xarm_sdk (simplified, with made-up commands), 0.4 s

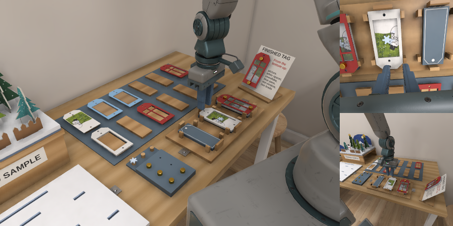R 471 -38 60, 0 0 -100, -35 94 0, 22. Base. Camera -57 378 496, 71 -40 -58, -49 -87 1
arm.set_servo_cartesian([471.3, -37.9, 59.6, -179.9, -0.1, -159.5])
arm.set_gripper_position(173)
base.move(0.0, 0.0, 0.0)

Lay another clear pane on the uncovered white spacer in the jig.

arm.set_servo_cartesian([558.9, 24.7, 61.4, -179.9, -0.1, -159.9])
base.move(-0.3, 0.0, 0.0)
